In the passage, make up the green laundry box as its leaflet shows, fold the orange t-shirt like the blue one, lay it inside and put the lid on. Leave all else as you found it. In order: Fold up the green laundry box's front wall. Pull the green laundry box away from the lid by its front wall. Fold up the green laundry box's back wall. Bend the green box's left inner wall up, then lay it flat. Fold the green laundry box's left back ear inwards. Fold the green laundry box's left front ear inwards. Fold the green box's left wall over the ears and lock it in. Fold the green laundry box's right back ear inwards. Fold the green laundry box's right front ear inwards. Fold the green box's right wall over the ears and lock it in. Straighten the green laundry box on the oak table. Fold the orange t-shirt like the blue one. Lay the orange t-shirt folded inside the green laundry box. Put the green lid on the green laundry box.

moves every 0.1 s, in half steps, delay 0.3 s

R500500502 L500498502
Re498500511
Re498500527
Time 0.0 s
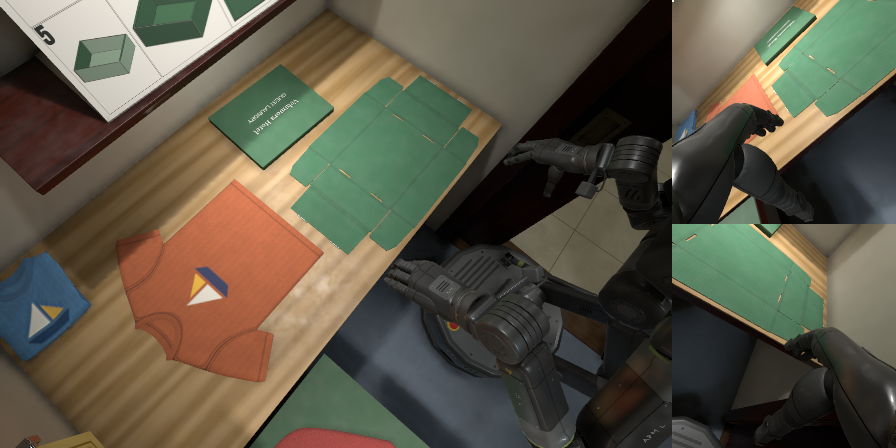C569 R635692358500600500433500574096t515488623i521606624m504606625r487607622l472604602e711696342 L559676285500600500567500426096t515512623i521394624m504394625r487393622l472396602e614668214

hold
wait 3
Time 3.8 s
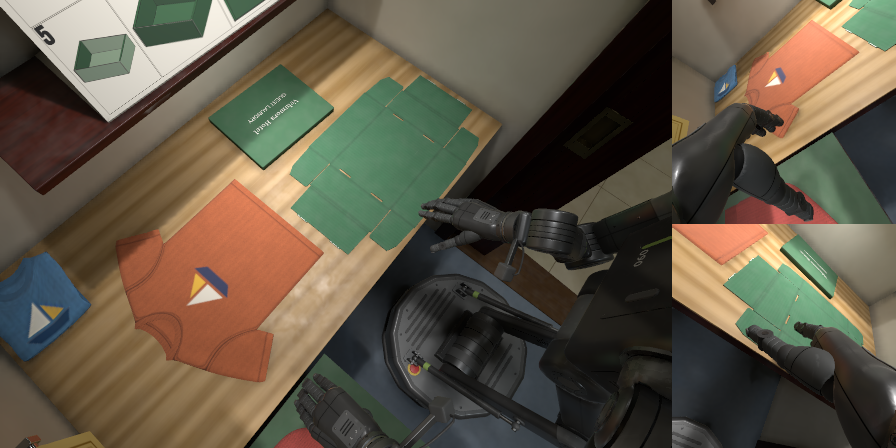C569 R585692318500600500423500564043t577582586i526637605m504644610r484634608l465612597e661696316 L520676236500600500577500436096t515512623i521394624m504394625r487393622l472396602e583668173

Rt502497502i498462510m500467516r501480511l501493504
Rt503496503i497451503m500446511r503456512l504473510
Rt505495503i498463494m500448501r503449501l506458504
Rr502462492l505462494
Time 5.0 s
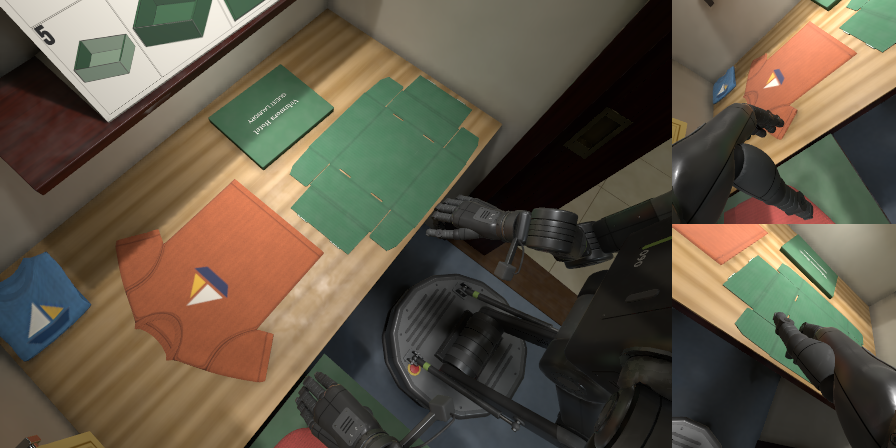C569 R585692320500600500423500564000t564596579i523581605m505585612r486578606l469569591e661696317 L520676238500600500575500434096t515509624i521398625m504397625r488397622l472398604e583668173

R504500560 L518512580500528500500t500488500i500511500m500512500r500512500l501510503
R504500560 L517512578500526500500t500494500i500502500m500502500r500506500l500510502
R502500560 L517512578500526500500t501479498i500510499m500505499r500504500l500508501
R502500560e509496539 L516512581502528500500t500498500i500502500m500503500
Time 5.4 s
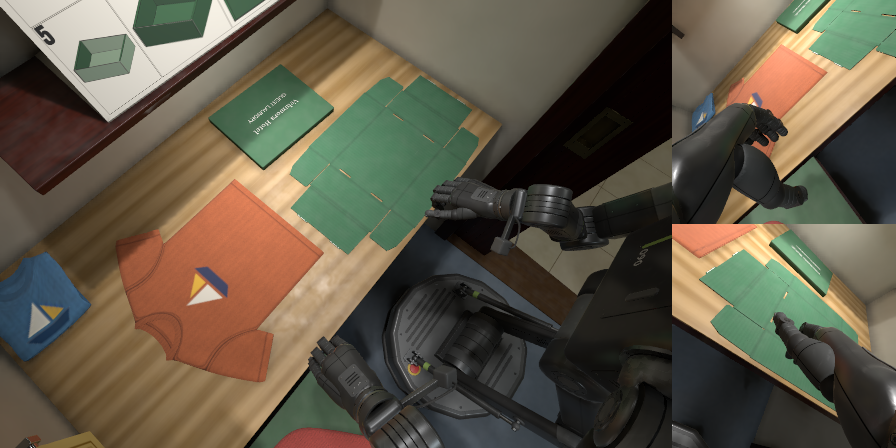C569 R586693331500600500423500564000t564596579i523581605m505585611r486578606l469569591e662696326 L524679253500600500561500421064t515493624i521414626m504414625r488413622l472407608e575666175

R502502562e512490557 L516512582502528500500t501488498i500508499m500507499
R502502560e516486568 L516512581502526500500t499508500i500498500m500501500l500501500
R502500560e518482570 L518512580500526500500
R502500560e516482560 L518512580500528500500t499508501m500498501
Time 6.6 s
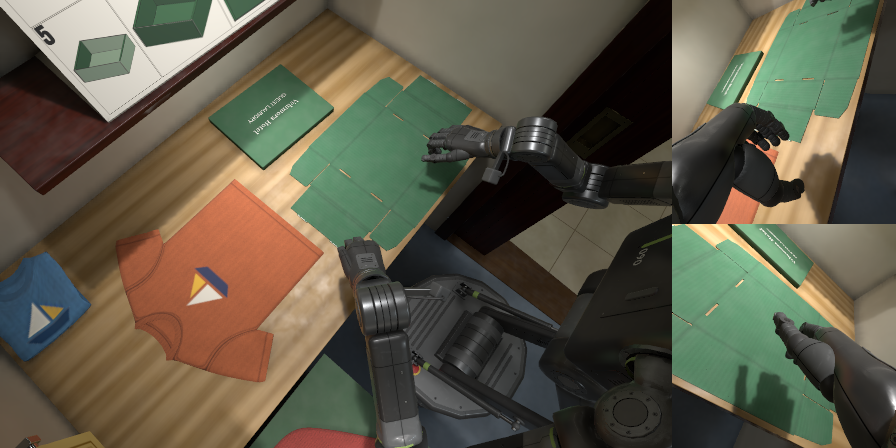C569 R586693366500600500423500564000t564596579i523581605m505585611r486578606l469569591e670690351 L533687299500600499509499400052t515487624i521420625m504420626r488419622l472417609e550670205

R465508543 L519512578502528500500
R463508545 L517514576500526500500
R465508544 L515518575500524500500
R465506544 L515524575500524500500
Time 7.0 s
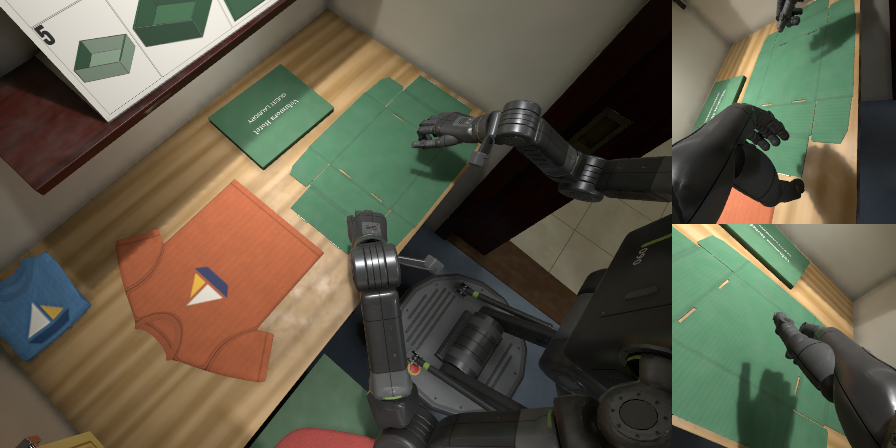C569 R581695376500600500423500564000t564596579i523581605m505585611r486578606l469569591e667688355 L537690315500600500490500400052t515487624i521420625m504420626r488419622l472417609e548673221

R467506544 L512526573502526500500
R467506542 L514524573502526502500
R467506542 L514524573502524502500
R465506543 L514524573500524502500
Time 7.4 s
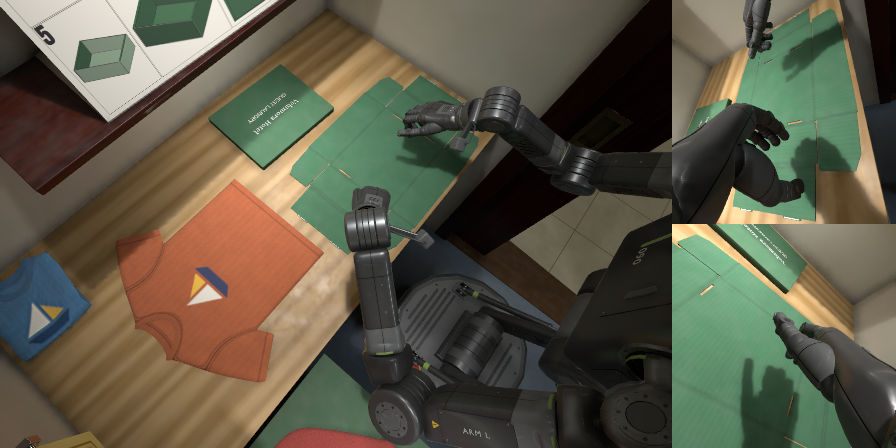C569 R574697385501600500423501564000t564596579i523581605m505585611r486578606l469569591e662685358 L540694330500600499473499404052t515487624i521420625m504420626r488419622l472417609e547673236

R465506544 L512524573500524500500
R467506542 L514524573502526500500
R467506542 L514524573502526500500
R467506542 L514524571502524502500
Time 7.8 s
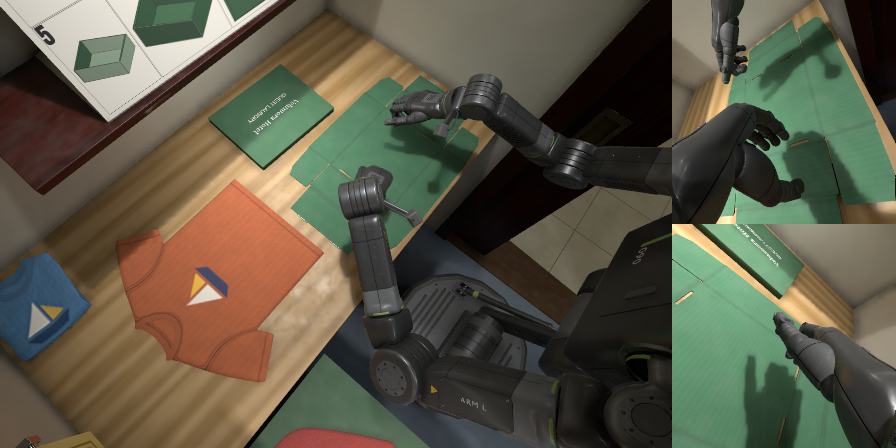C569 R567699393501600500423501564000t564596579i523581605m505585611r486578606l469569591e656682361 L542700345500600499457499410052t515487624i521420625m504420626r488419622l472417609e548671251

R465506543 L512524573502524502500
R473504533 L512520557502520500500
R487500516 L507508529
hold
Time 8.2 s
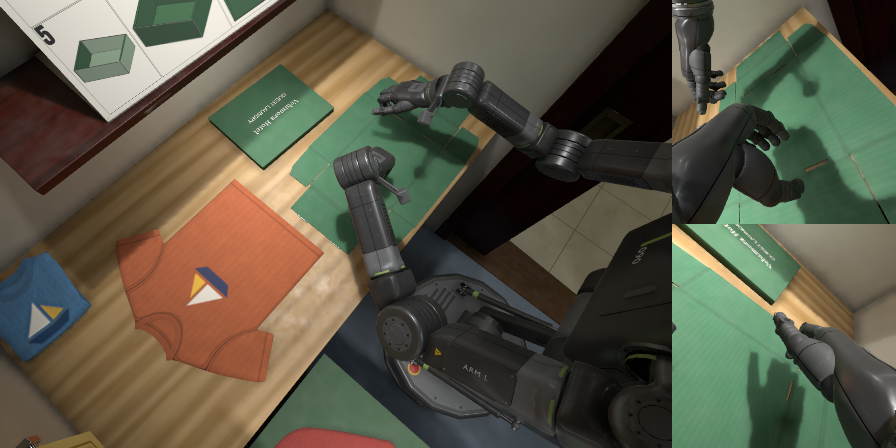C569 R560700402500600500423501564000t564596579i523581605m505585611r486578606l469569591e650678364 L545705359500600499442500419052t515487624i521420625m504420626r488419622l472417609e551665267

R501496496
hold
R500498498 L500498498
hold
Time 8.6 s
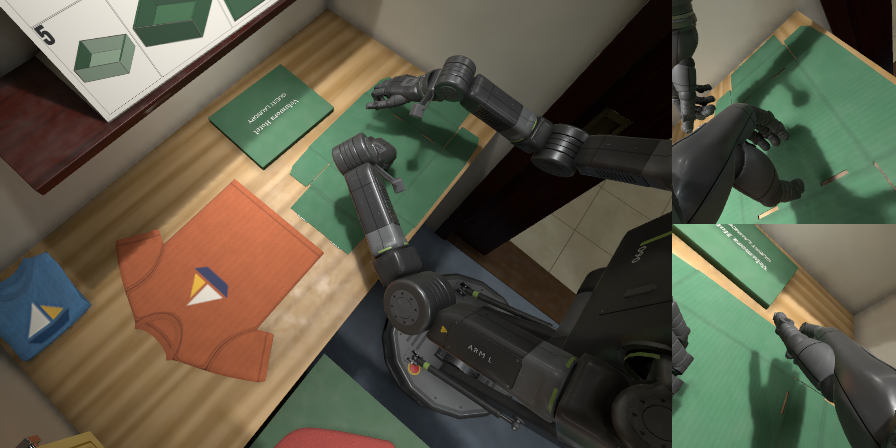C569 R557701406500600500423500564000t564596579i523581605m505585611r486578606l469569591e646675365 L546707365500600500436500423052t515487624i521420625m504420626r488419622l472417609e554661277

L502500500
L502502498
L502506498
L500506498
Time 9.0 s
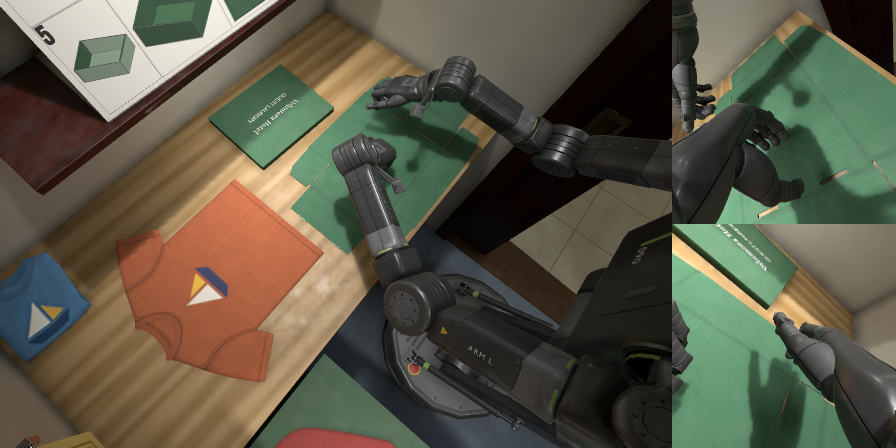C569 R557701406500600500423500564000t564596579i523581605m505585611r486578606l469569591e646675365 L546707365500600500436500423052t515487624i521420625m504420626r488419622l472417609e554661276

L502508498
L501506496500500502500
L501508496
L499506496
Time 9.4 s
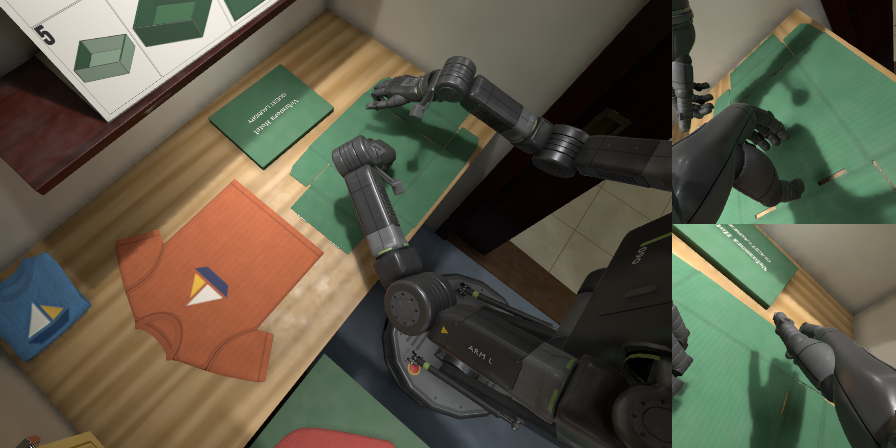C569 R557701406500600500423500564000t564596579i523581605m505585611r486578606l469569591e646675365 L546709365500600500436500423052t515487624i521420625m504420626r488419622l472417609e554661277

L502508498
L502508498
L502508498
L499506496
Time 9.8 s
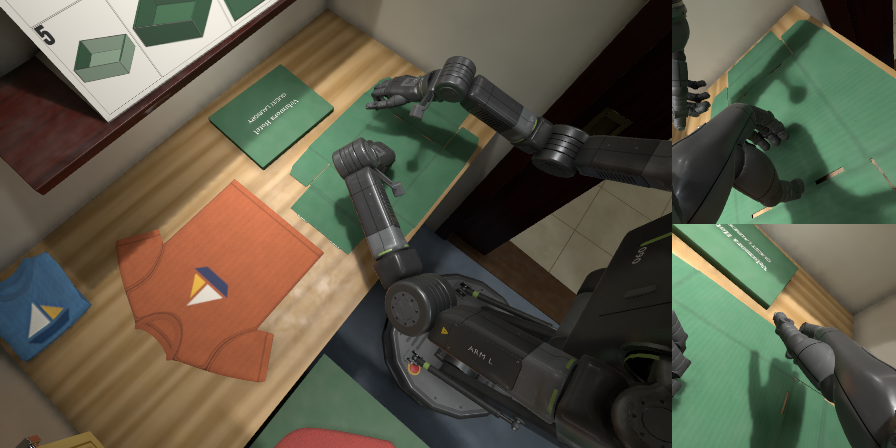C569 R557701406500600500423500564000t564596579i523581605m505585611r486578606l469569591e646675365 L546711365500600500436500423052t515487624i521420625m504420626r488419622l472417609e554662276

L499506496
L499510496
L500498498
hold
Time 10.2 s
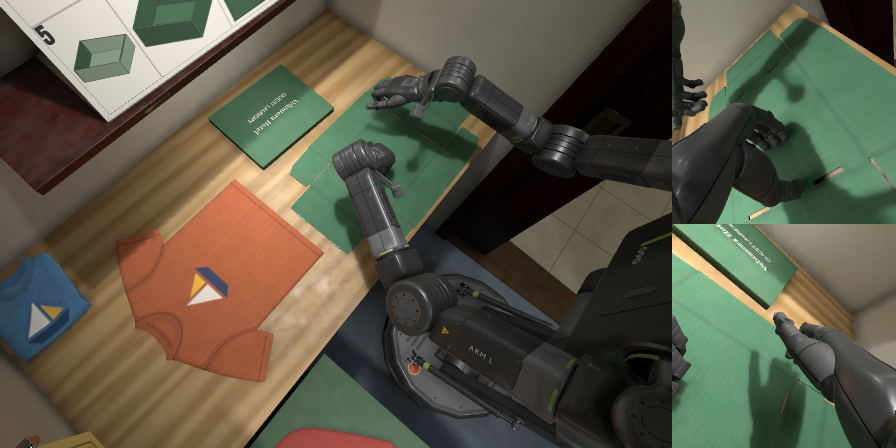C569 R557701406500600500423500564000t564596579i523581605m505585611r486578606l469569591e646675365 L546712365500600500436500423052t515487624i521420625m504420625r488419622l472417609e555662276

hold
hold
hold
hold
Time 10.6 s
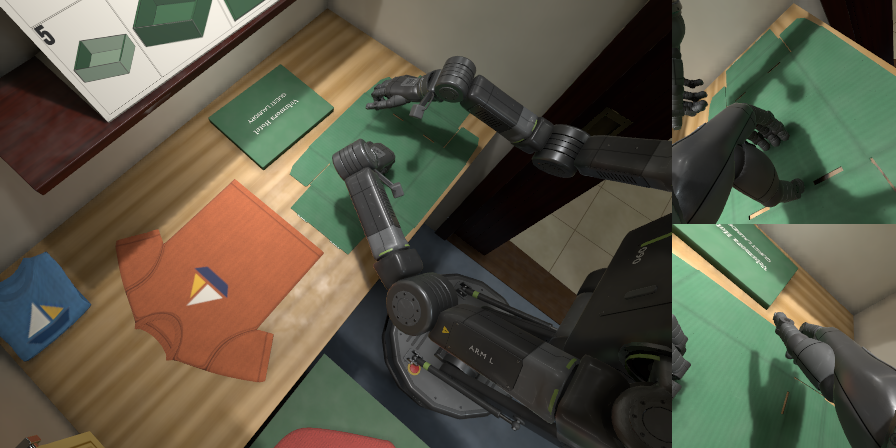C569 R557701406500600500423500564000t564596579i523581605m505585611r486578606l469569591e646675365 L546712365500600500436500423052t515487624i521420625m504420625r488419622l472417609e555662277

hold
L501500496
L501502496
hold
L500504498
hold
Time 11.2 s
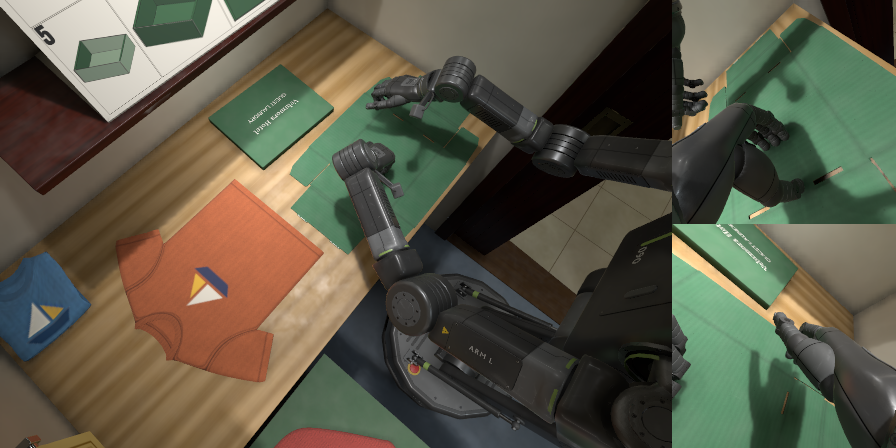C569 R557701406500600500423500564000t564596579i523581605m505585611r486578606l469569591e646675365 L546712365500600500436500423052t515487624i521420625m504420625r488419622l472417609e555662276

L503504495
L509504490m499500500
L514504485
L515504483t502499500
L518504485
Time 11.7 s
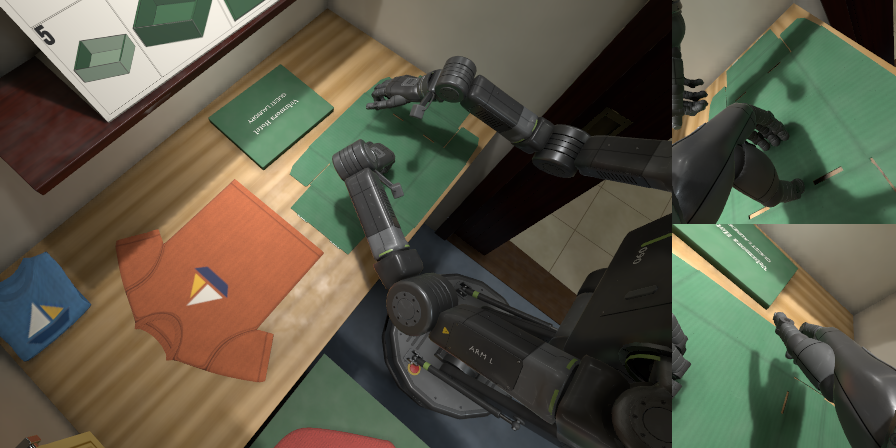C569 R557701406500600500423500564000t564596579i523581605m505585611r486578606l469569591e646675365 L546712365500600500436500423052t515487624i521420625m504420625r488419622l472417609e555662276

L518504485m501499500
L518504485t503500500
L515504483t502500500
L517504483t500501500i501499501
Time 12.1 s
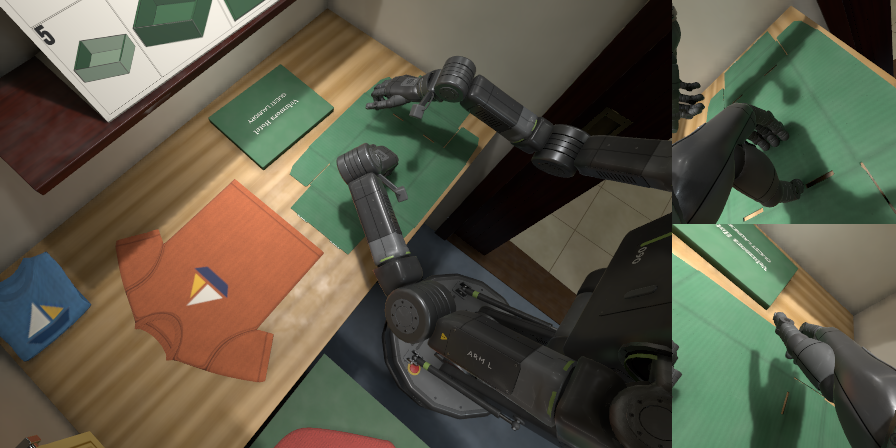C569 R557701406500600500423500564000t564596579i523581605m505585611r486578606l469569591e646675365 L548712363499600501436500423052t514487624i521420625m503420625r488419622l472417609e555665273

L518504485t499500500
L518504485
L516504485
L515504483m500501500
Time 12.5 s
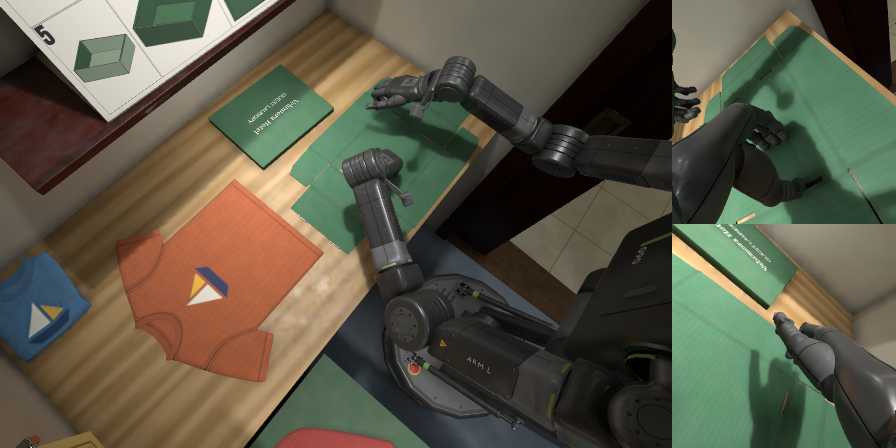C569 R557701406500600500423500564000t564596579i523581605m505585611r486578606l469569591e646675365 L551712361500600501437501423052t516487624i520420625m504419625r488419622l472417609e555667270

L517504483
L516504485
hold
hold
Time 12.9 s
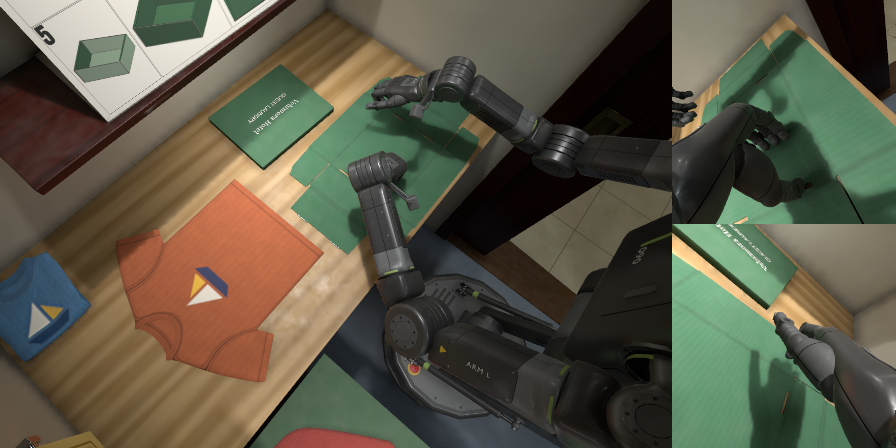C569 R557701406500600500423500564000t564596579i523581605m505585611r486578606l469569591e646675365 L553712359500600501437501423053t515487624i521419626m504419625r488419622l472417609e555670267

Li502501499
hold
R500498500
R489502508 L496500501498502500500
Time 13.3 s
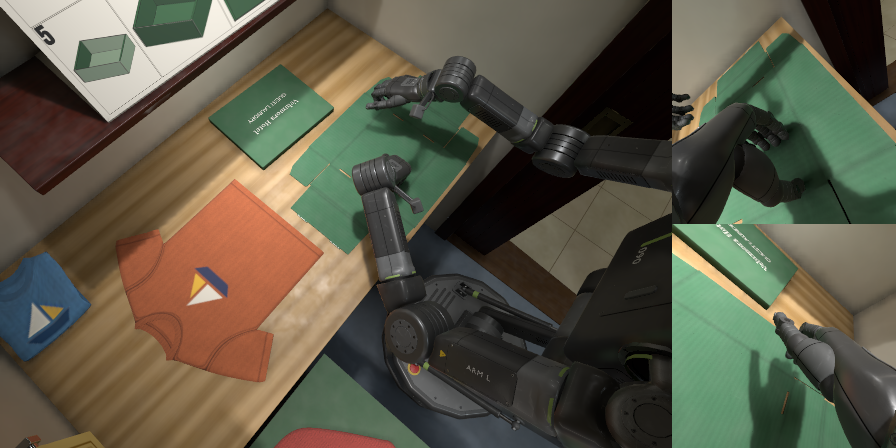C569 R557701406500600500423500564000t564596579i523581605m505585611r486578606l469569591e646675365 L555712357500600501437501423052t515487624i521419626m504420625r488419622l472417609e555671266

R478508516 L491494506i499500500
R469510521e476476512 L486492511
R468510524502500502500e479470520 L486490515498500500500
R470508525e479470518 L486492515
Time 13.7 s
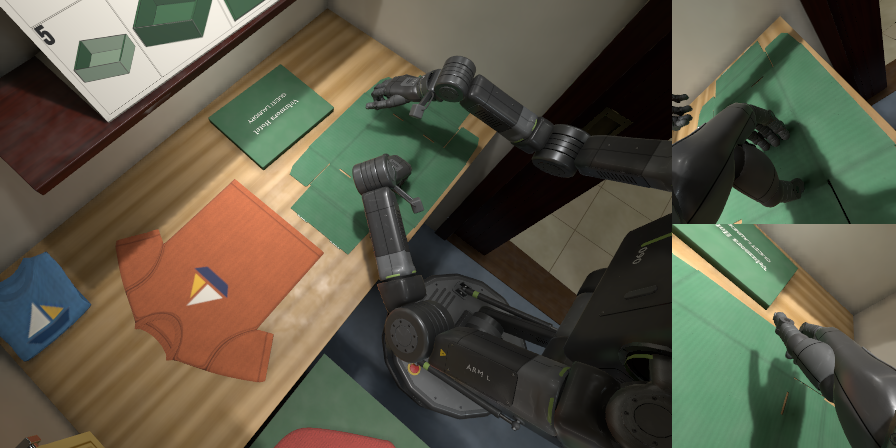C569 R556701406500600500423500564000t564596579i523581605m505585611r486578606l469569591e646675365 L555712357500600500436500423052t515486624i523420625m504420625r488419622l472417609e555670266

R472510525 L486492515
R471510523 L484498513
R469510523 L482496515
R468510524 L484498515
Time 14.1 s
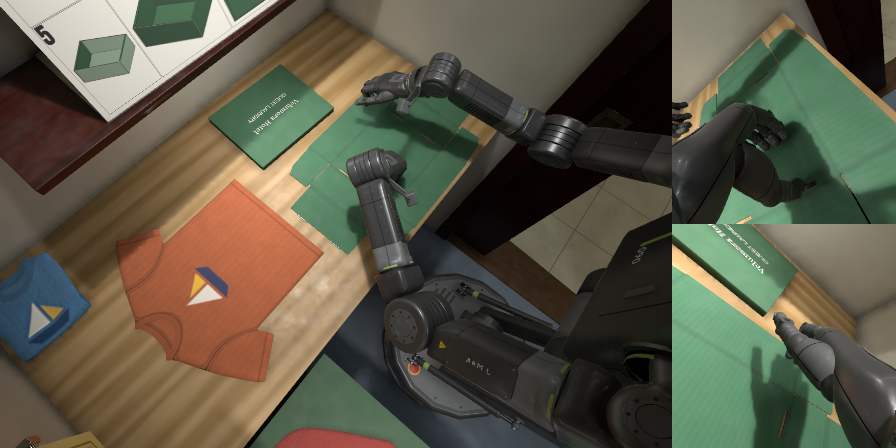C569 R550704412500600501423499564000t564596579i523581605m505585611r486578606l469569591e641669368 L552711360500600499436499423052t515487624i522420625m504420625r488419622l472417609e555667270

R469512523502500502500 L484498515
R475516520 L486500513
R478522516 L488500512
R480524516500500502500 L491502508
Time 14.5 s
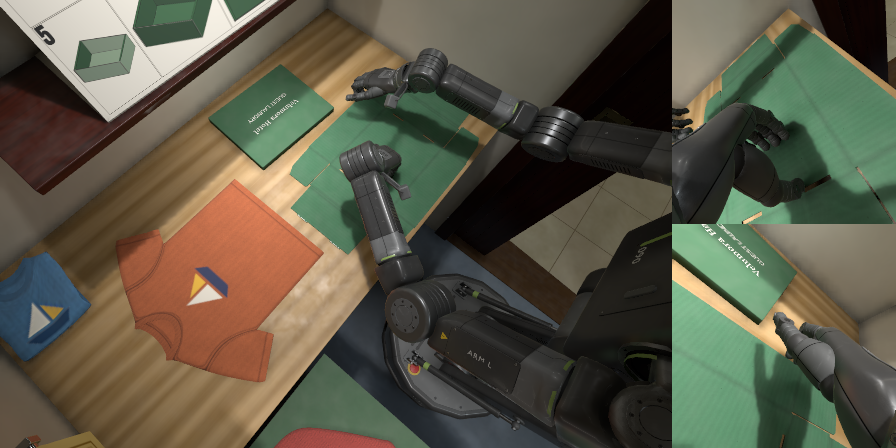C569 R543707417500600500423500564000t564596579i523581605m505585611r486578606l469569591e634663368 L549711363500600498436498423052t515487624i522420625m504420625r488419622l472417609e555664274

R482524513 L494506503
R489514508
R496504501 L500502498
L500502498500500500500i499500501m500499501
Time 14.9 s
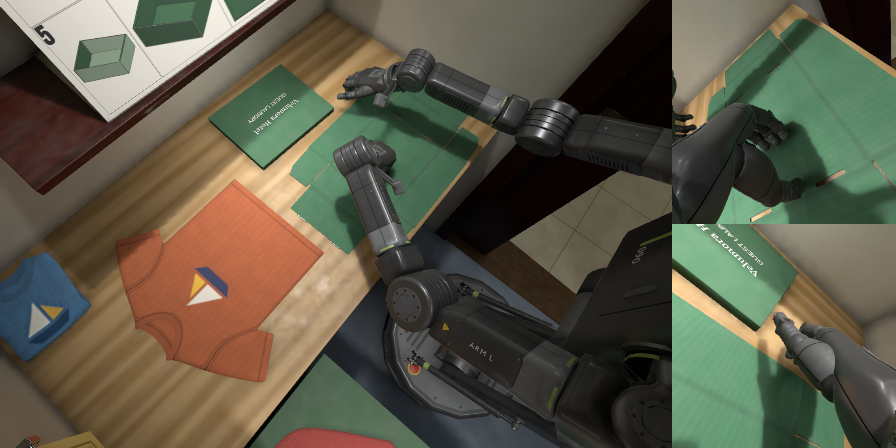C569 R538711421499600501423499564000t564596579i523581605m505585611r486578606l469569591e627657367 L546711366500600499436499423052t515487624i522420625m504420625r488419622l472417609e555661278

hold
hold
Li499499500
Lm499498500
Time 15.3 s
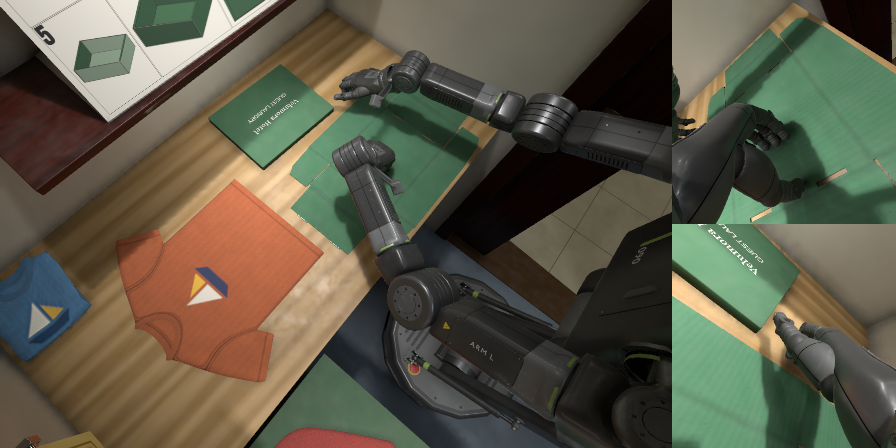C569 R537713422499600501423498564000t564596579i523581605m505585611r486578606l469569591e623653367 L546712366500600499436499423051t515487624i522420625m504421625r488419622l472417609e555660279

R503496495
hold
hold
Li500499500m500498501
hold
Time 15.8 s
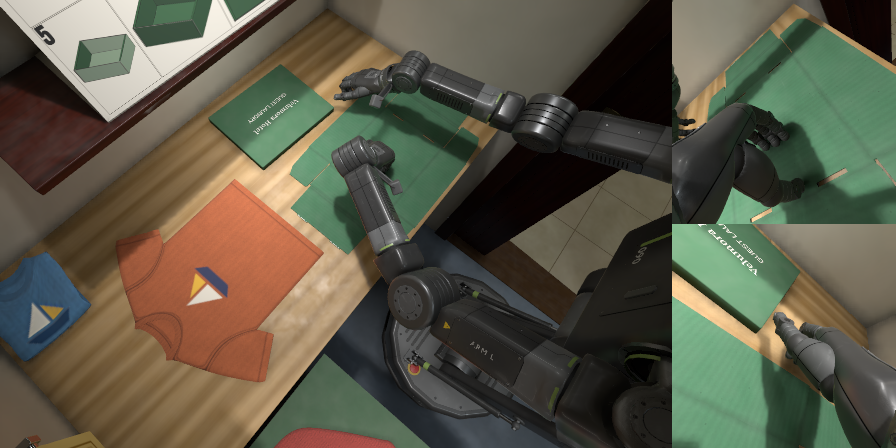C569 R537713422499600501423498564000t564596579i523581605m505585611r486578606l469569591e623653367 L546712366500600499436499424052t515487624i521420626m504420625r488419622l472417609e555660279

hold
L501504496
L501508496i500499500m500498501
L501512496
hold
L501514496i500498500
hold
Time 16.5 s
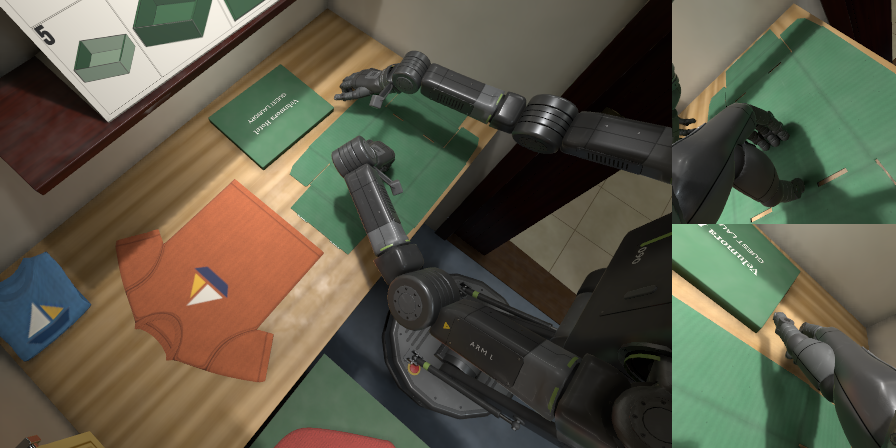C569 R537713422499600501423498564000t564596579i523581605m505585611r486578606l469569591e624654367 L546712366500600499436500423052t515487624i521420625m504420625r488419622l472417609e555661279

L501516496
Lm500497501
hold
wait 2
R500502500 Li500497500
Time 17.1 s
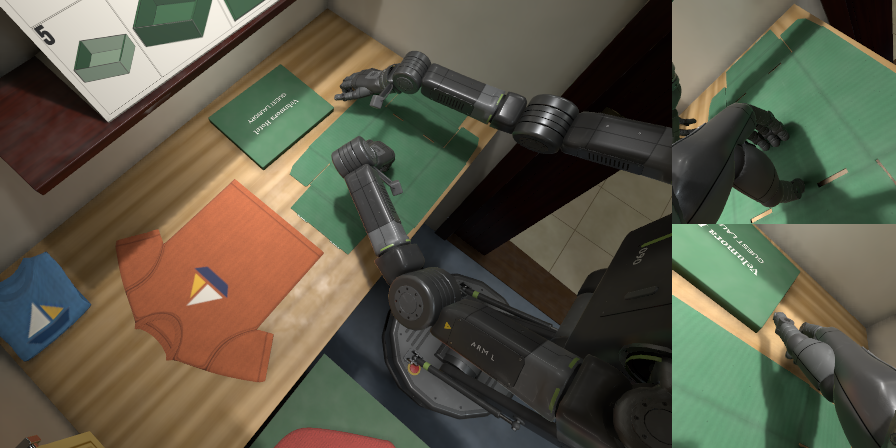C569 R537713422499600501423498564000t564596579i523581605m505585611r486578606l469569591e624654367 L546712367500600500436500424052t515487624i521420625m504420625r488419622l472417609e555660279

R500504500 Lm500496501
R500504500
R500504500
R500506500 Li499497501
R500506500 Lt499500501m500496502
R500504500
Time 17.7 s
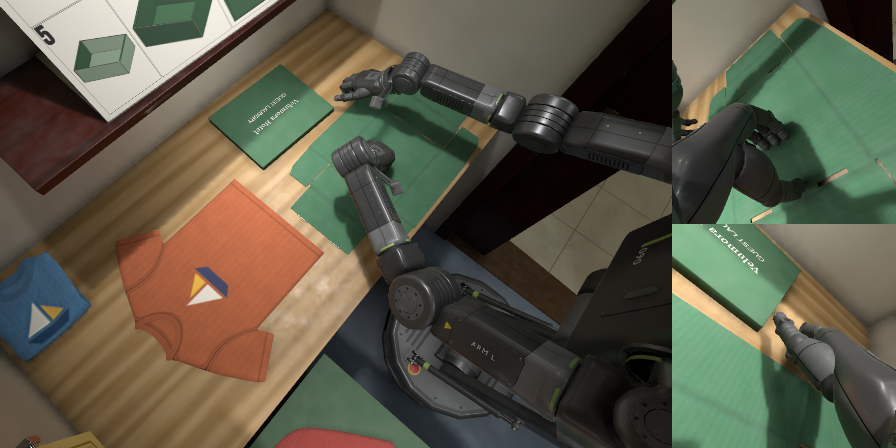C569 R537714422499600501423498564000t564596579i523581605m505585611r486578606l469569591e623653367 L546712366500600500436500424052t515487624i521420625m504420625r488419622l472417609e556660279

R500504500
R502506500 Lt499500500
R500506500 Li500497500m500496501
R500506500
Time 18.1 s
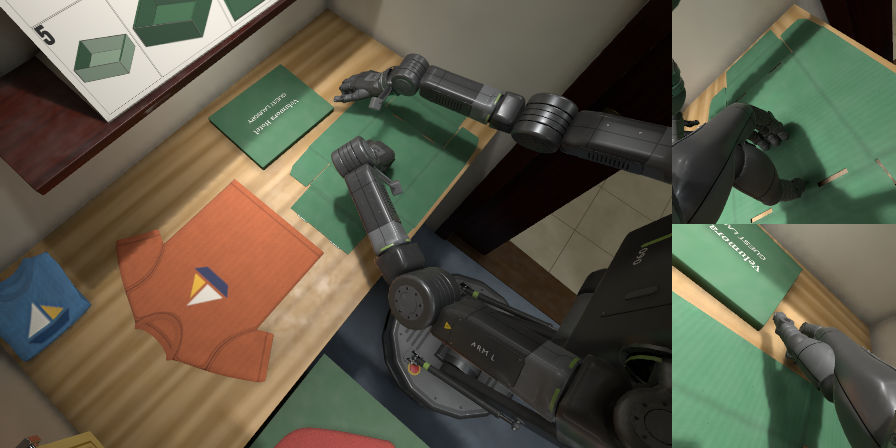C569 R537715422499600501423498564000t564596579i523581605m505585611r486578606l469569591e622652366 L546712366500600500436500424052t515486625i521420626m504420625r488419622l472417609e555660279

R500504500
R502506500
R502508500 L501516496t499500499
R502498500 Li500497500
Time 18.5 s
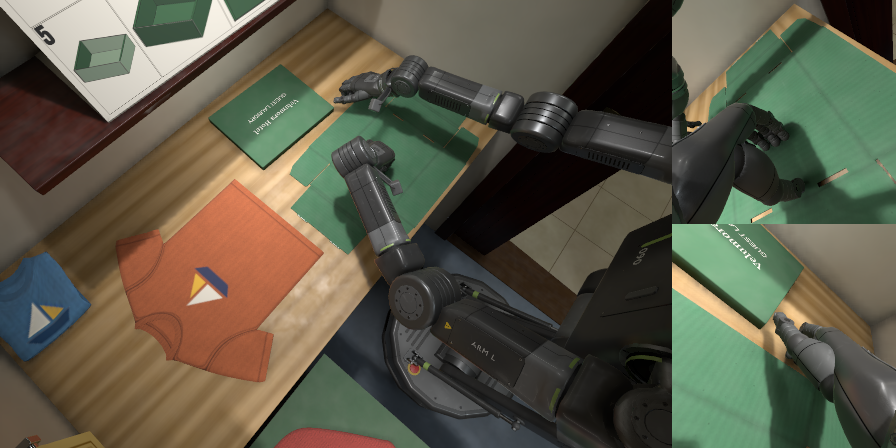C569 R537717422498600501423498564000t564596579i523581605m504584611r486578606l469569591e621651366 L546712366500600500436500423052t515486625i521420626m504420625r488419622l472417609e555660279

Rm501501501 Lm500496501
hold
hold
hold
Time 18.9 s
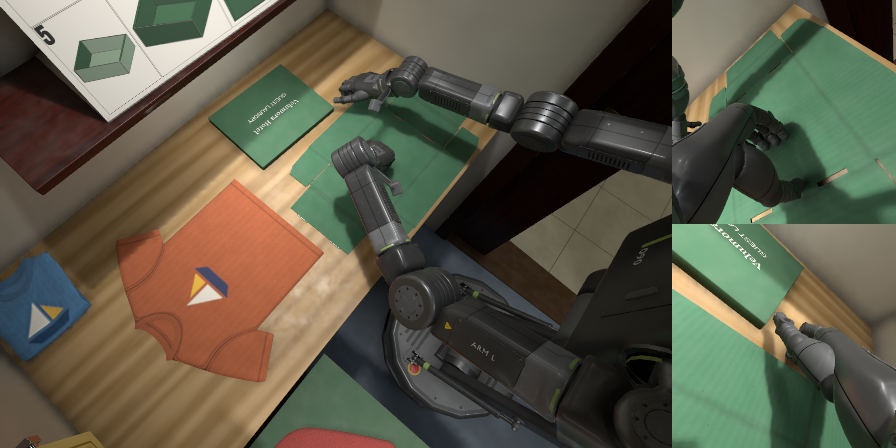C569 R537717422498600501423498564000t564596579i523581605m505584611r486578606l469569591e620650366 L546712366500600500436500423052t515487624i521420625m504420625r488419622l472417609e556660279

Rm500501501
Lt500500501
R504500497 Lm499495502
R505500495 Lt500501501
Rm499500501
R506500497
R506500497m499499500 Lt500501500
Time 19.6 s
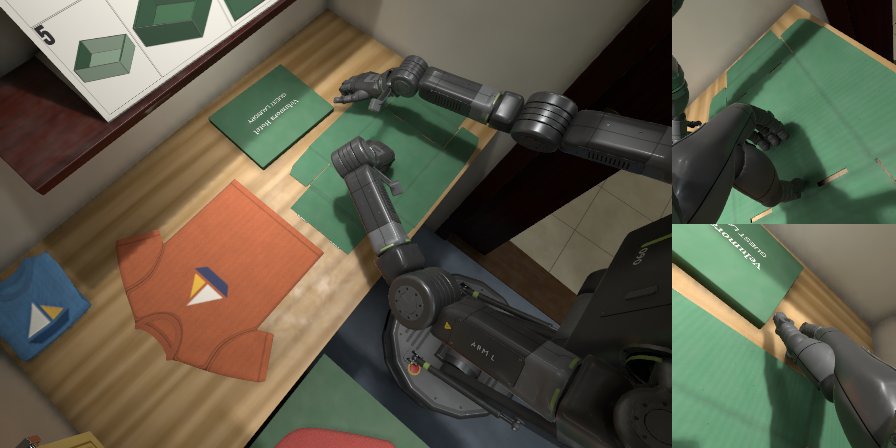C569 R537717422498600501423498564000t564596579i523581605m505584611r486578606l469569591e621651366 L546712366500600500436500423052t515486624i521420625m504420625r488419622l472417609e555660279

R508502497
R505500495m500499500
R505500495
R505500495
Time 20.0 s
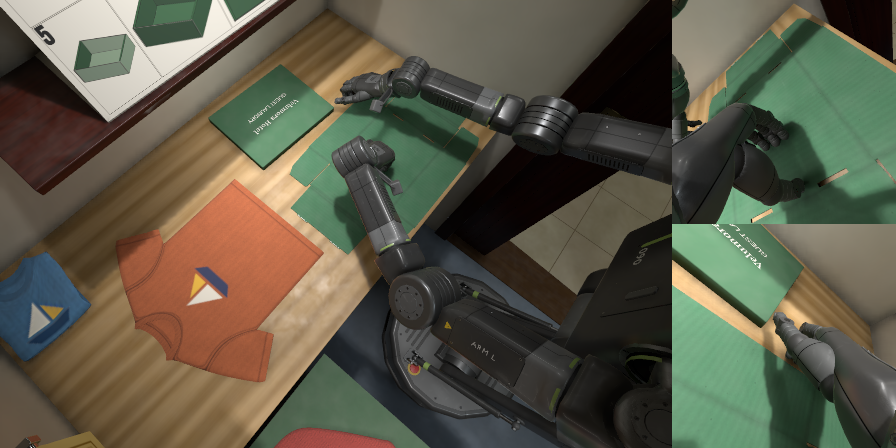C569 R538716421498600501423498564000t564596579i523581605m504585612r486578606l469569591e623654366 L546712367500600500436500424052t515486625i521419625m504420625r488419622l472417609e556660279

R506500497
R506500497m501499500
R506500497 Li501499501
R505500495 Li501499500
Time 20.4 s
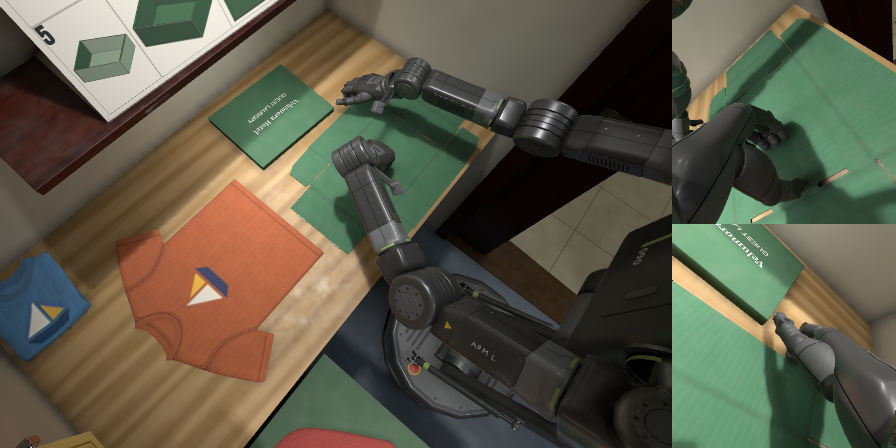C569 R539717421498600501423498564000t564596579i523581605m504584611r486578606l469569591e625656366 L546712367500600500435500424052t515487625i521419625m504420625r488419622l472417609e556660279

R505500495 Lt500501499m499494501
R505500495m500497500
R507500495m500496500
R507502493m500495500 Lm499494502
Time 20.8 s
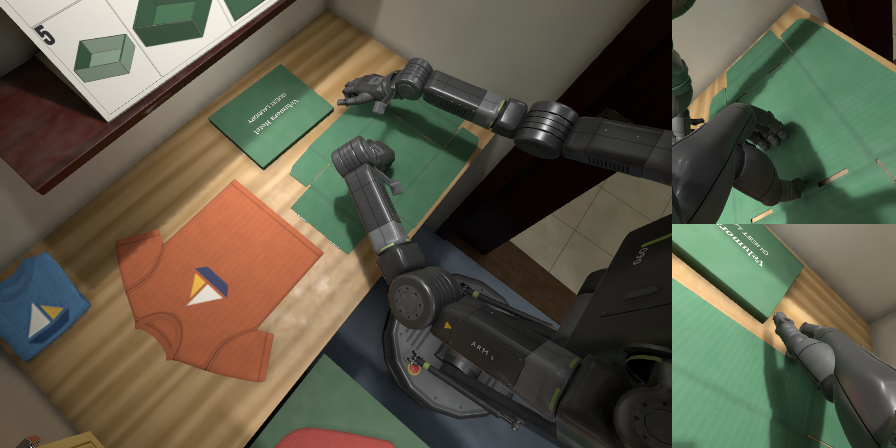C569 R539717420498600501423498564000t564596579i523581605m505586611r486578606l469569591e627658366 L546712367500600500436500424052t515487625i521419626m504420625r488419622l472417609e555660279

R507502493m500494499 Li500500501
R500500500m500492499 Lt500500501
Rm500491499
Rm499491499
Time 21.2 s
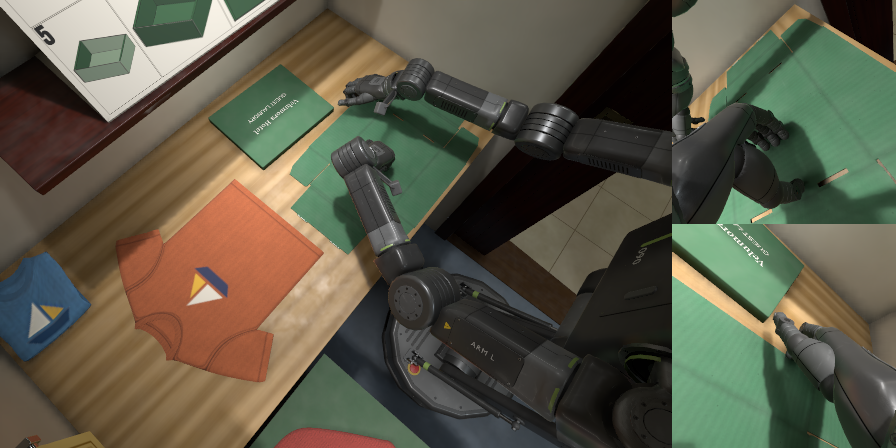C569 R540716420498600502423498564000t564596579i523581605m505588612r486578606l469569591e628660366 L546712367501600500436500424053t515487624i521419625m504420625r488419622l472417609e555660279

R502502498500500500500m499492498
Rm500492498
Rm500492498 Li499501500
R503502495
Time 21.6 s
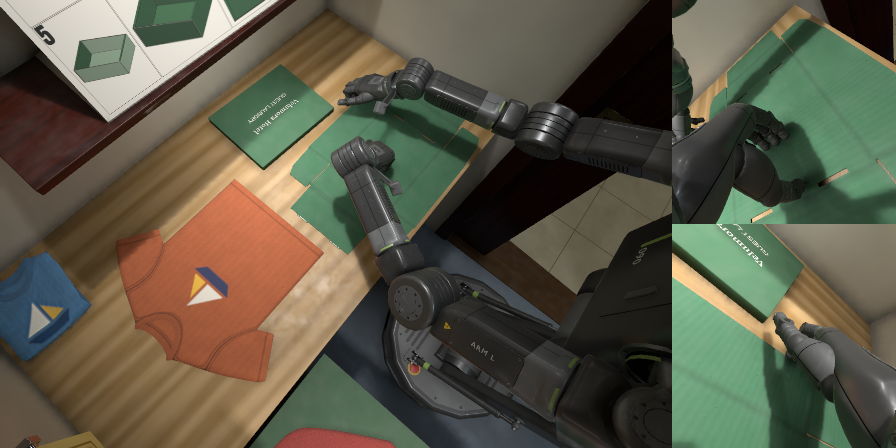C569 R540716420498600501423498564000t564596579i523581605m505586612r486578606l469569591e627659366 L546712367501600500436501424053t515487624i521419626m504419625r488419622l472417609e555660279

Li499501499
R503500495m500492498 Lt500499500
R503496495
R503494495m501492498
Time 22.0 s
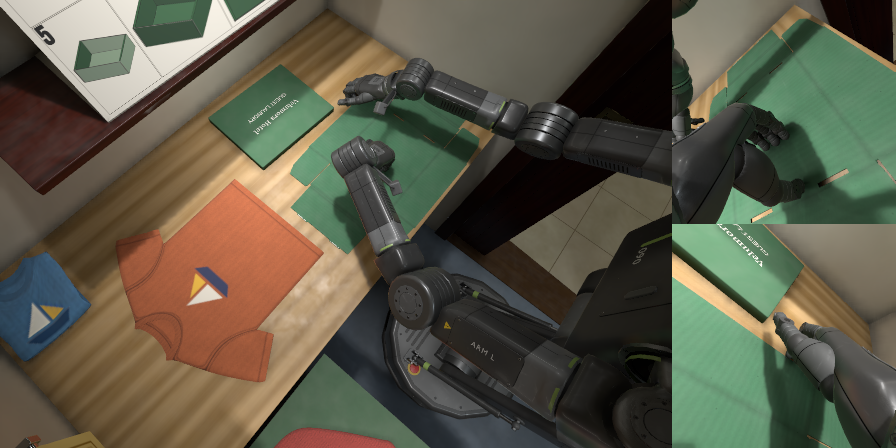C569 R540716420498600502423497564000t564596579i523581605m504585611r486578606l469569591e627659366 L546712367501600500435500424053t515487625i521419626m504419625r488419622l472417609e555660279

R501490494m501492498 Lm499496502
R501488494
R501486494
R501484494m501492498
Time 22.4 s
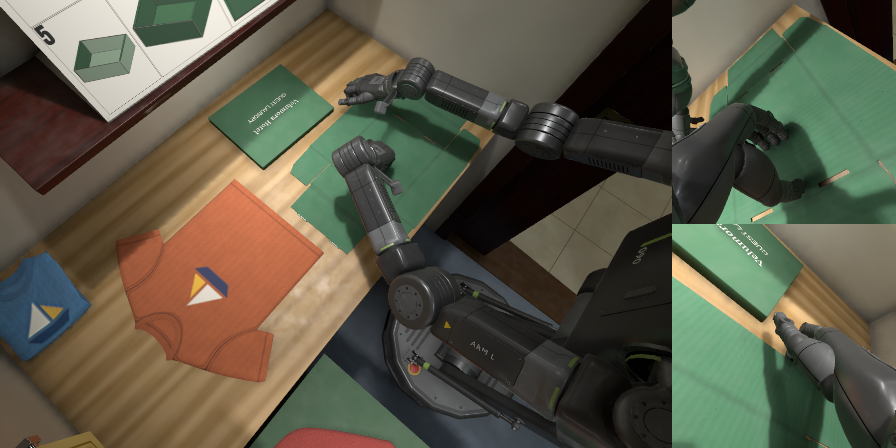C569 R540716420498600502423498564000t564596579i523581605m504585611r486578606l469569591e628659367 L546712367500600500435500424053t515487625i520420625m504419625r488419622l472417609e556660279

R502480498m500501501 Lm500497502
R502482498m500506502
R504482497
R504484497m500504500
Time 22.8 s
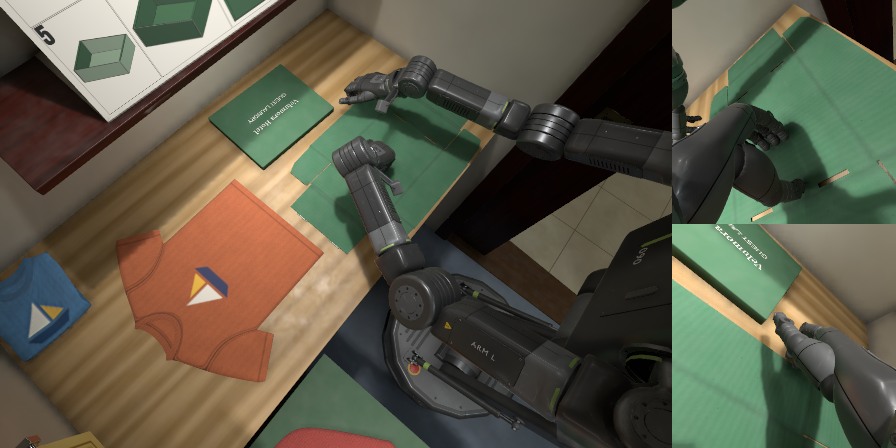C569 R540713419499600501423498564000t564596579i523581605m505577609r486578606l469569591e629660367 L546712367500600500435500424053t515487624i520420625m504418625r488419622l472417609e556660279

R502490498 Lt499498499
Lm499498501
hold
hold
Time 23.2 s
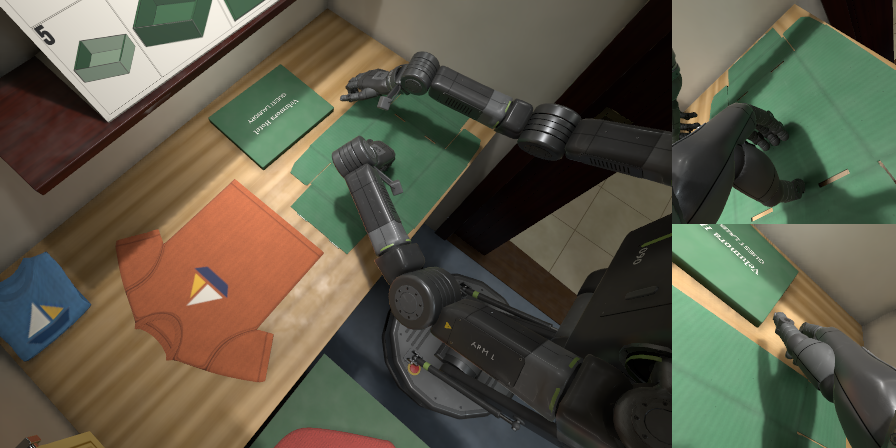C569 R541710419498600502423498564000t564596579i523581605m505584611r486578606l469569591e630661367 L546712367500600500436500424053t515487624i520420625m504419625r488419622l472417609e556660279

Lt500499501i501499501
L499516492m500498502
hold
R498498500
Lt500501500m499499501
hold
Lm499500501
Li501499500
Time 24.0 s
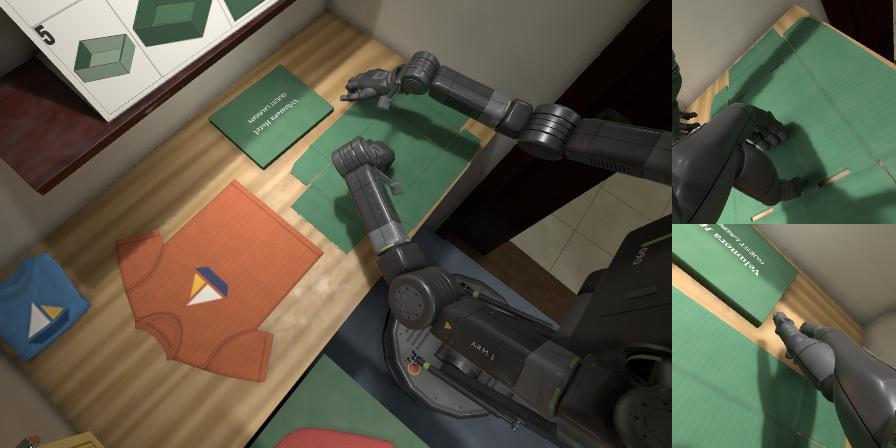C569 R541710419498600501423498564000t564596579i523581605m505584611r486578606l469569591e630661367 L546712367500600500436500423051t515485624i521420626m504418626r488419622l472417609e556660279

Lt500503500i501497500m499498501r500498500l500498500
L499512492t500510500i501490499m499491501r500493500l500492500
L499504492t500518499i501483499m499484500r500487500l500491499
L499498494t500525498i500479498m499475499r500485500l500489497
L504492497t500520498i499486500m500470498r500483500l500488494
L508490497498490502500t500511499m500473496r500490500
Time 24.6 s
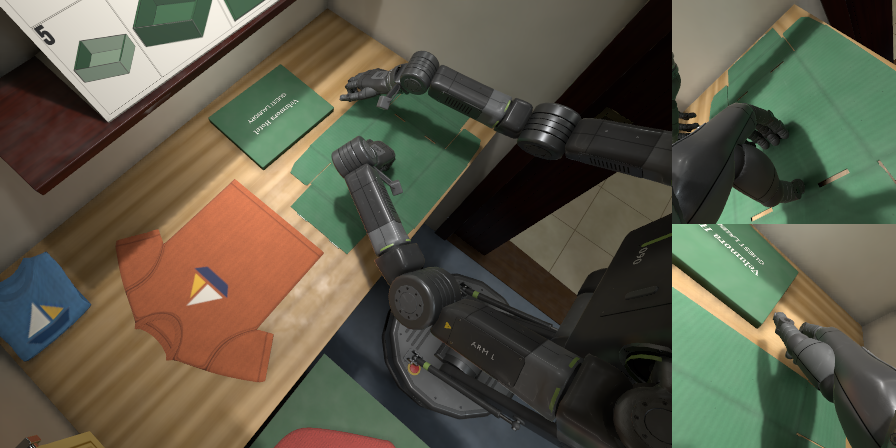C569 R541710419498600501423498564000t564596579i523581605m505584611r486578606l469569591e630660367 L546712366500600500436500424060t515491624i522414625m504417625r488414622l472411609e556660279

L510490496501480506500t500502500i500497500m501492499r500492500l500492496
L511496494503476506500m501506502
L509498492503474506500m500510503
L509498494503474506500m500507501
